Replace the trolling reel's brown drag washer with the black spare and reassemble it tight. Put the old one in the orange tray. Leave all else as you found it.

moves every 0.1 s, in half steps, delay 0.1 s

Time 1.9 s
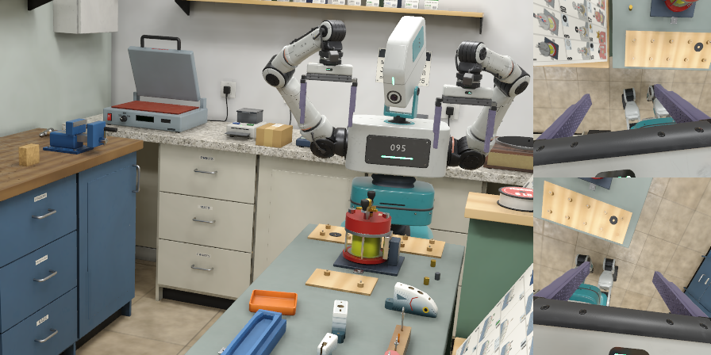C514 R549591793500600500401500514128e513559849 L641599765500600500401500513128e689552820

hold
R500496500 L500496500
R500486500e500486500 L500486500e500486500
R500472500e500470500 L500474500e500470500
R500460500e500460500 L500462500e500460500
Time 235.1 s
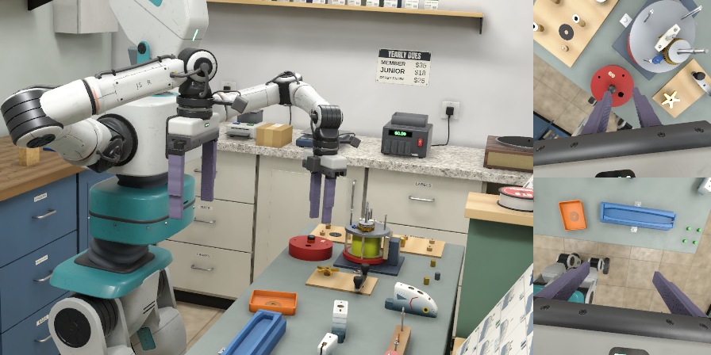C514 R471601591500600500468500405128e405557563 L544641720500600499550499414042e519565789

L540514610502534501500
L538520609503534499500
L536524605501534498500
L532526593501528498500
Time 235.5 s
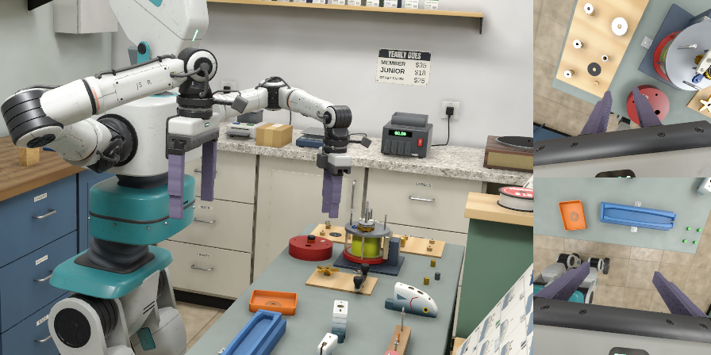C514 R471601591500600500468500405128e405557563 L552645745500600500526500403042e509571804

L527530578503518499500
L520534554503510499500
L512536532
L504534515
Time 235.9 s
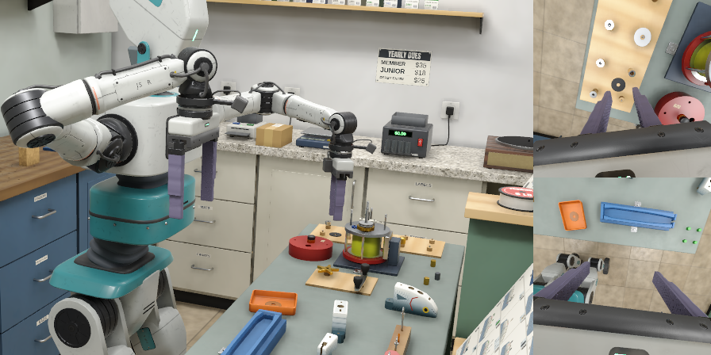C514 R471601591500600500468500405128e406557563 L557652760500600500514500401042e503576811

L502526504500500500500e500498500
L500514500
hold
hold
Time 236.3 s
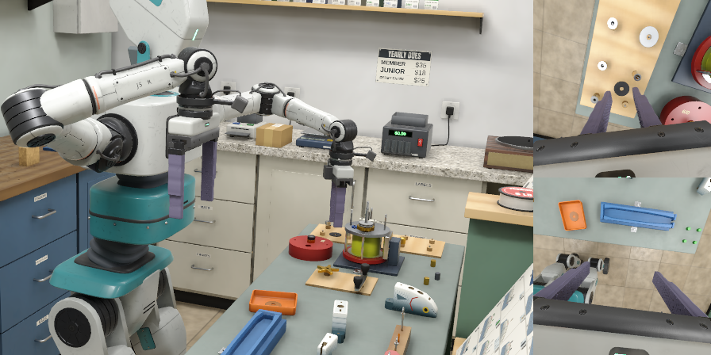C514 R471601591500600500468500405128e406557563 L558656761500600500513500401042e503577811

hold
L503510499500510500500
L504520501500518500500
L503526502500512500500
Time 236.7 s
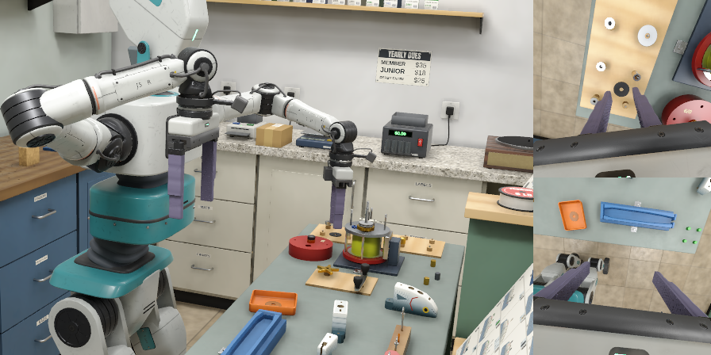C514 R471601591500600500468500405128e406557563 L558658761500600500508500400042e503577810

L502528501
L500526500
L500520500
L500510500
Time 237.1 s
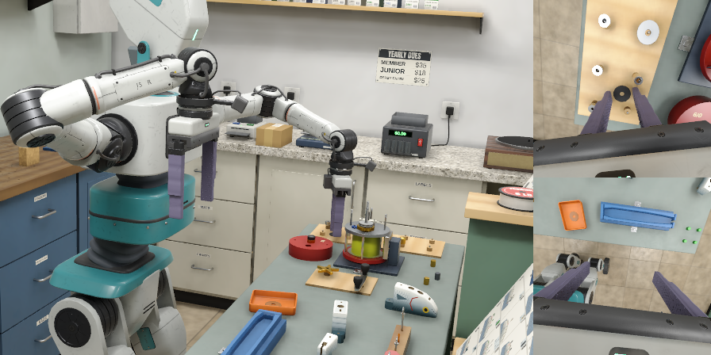C514 R471601591500600500468500405128e406557563 L558664761499600500505500400042e504578810

hold
L500502500500502500490
hold
L500502500500500500500
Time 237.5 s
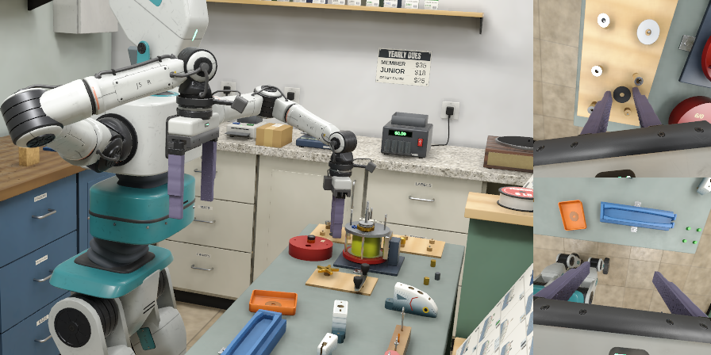C514 R471601591500600500468500405128e406557563 L558664761500600500504500400042e504578810

hold
hold
L498502499500500500496
hold
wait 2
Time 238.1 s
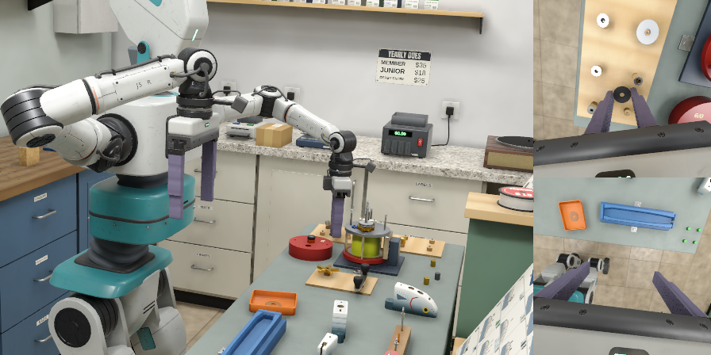C514 R471601591500600500468500405128e406557563 L558664761500600500504500400035e504578810

L499490502
L499476502
L500458500
L501444498
L503436492500494500500
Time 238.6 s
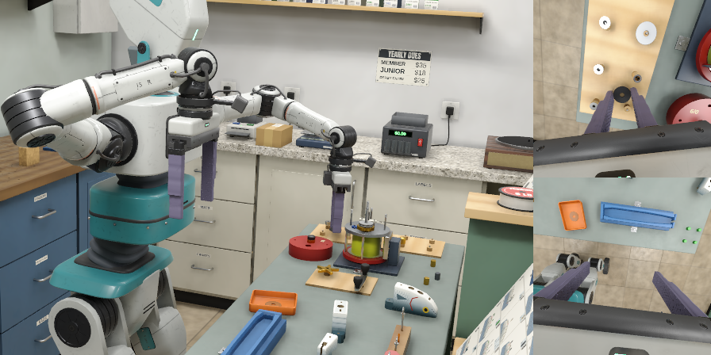C514 R471601591500600500468500405128e406557563 L558661761500600500504500400035e503578811

L503434485502486501500
L506432466502472501500e522474478
L512432446500456500500e532464466
L517434427500446500500
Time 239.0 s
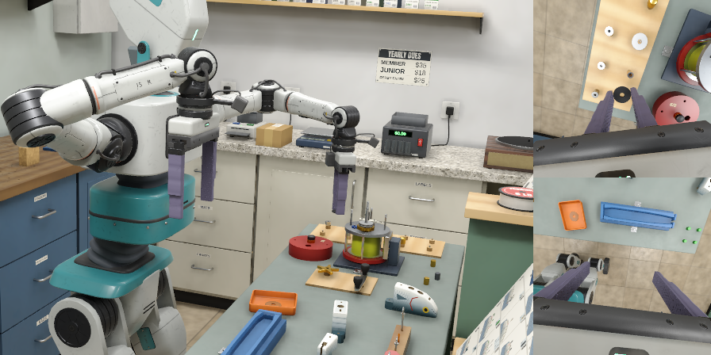C514 R471601591500600500468500405128e406557563 L559645757500600500516500401035e505574809

L519438414499442502500
L520444408499440502500
L521450406500440500500
L522454402499440497500e539460420
